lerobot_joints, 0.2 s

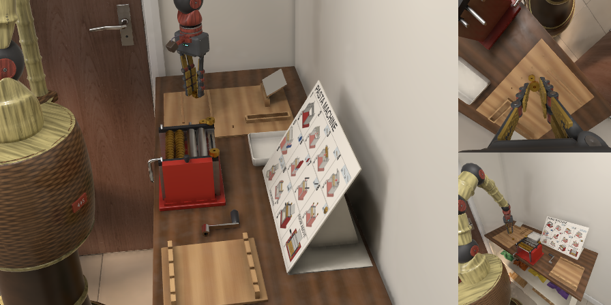R joints -58 10 43 87 1 39 -19, 319 469 136, -1 2 -100, -97 25 1, 22. Torso joints 272. Base. Camera 1177 -1131 1026, -37 77 -52, 91 40 -5
{"j1.pos": -58.0, "j2.pos": 10.3, "j3.pos": 42.5, "j4.pos": 87.1, "j5.pos": 1.3, "j6.pos": 39.3, "j7.pos": -18.8, "grip.pos": 17, "t1.pos": 272.3, "forward.pos": 0.0, "left.pos": 0.0, "turn_left.pos": 0.0}

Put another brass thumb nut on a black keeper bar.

{"j1.pos": -55.6, "j2.pos": 5.0, "j3.pos": 43.5, "j4.pos": 92.3, "j5.pos": 0.7, "j6.pos": 38.6, "j7.pos": -30.7, "grip.pos": 10, "t1.pos": 272.3, "forward.pos": 0.0, "left.pos": 0.0, "turn_left.pos": 0.0}
